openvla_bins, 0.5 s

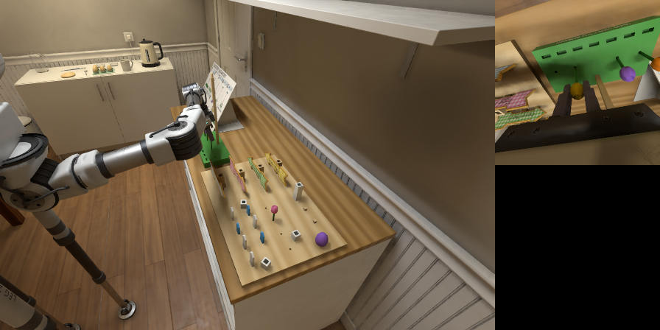R -168 -129 1077, 22 70 67, -36 -58 73, 22. Base. Camera 1498, 1 -78 -62

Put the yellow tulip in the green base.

128 136 133 128 128 128 29 128 128 128
